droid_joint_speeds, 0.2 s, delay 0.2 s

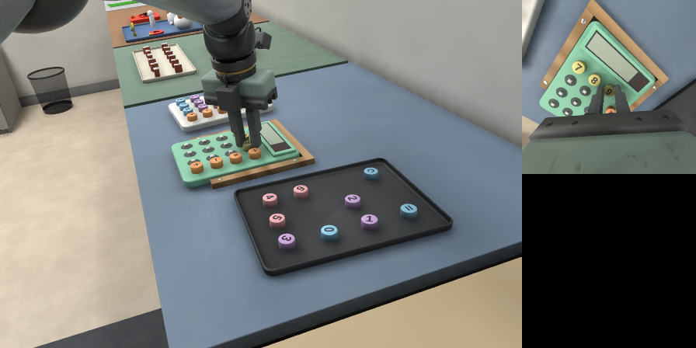R joints -55 74 -1 38 0 63 8, 475 599 34, 6 6 -100, 72 -70 0, 19. Torso joints 519. Camera 312 -73 369, 22 83 -51, 95 -31 -10

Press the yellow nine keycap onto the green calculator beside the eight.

[0.00, -0.03, 0.00, 0.03, 0.00, -0.01, 0.00, 0.69, 0.001]
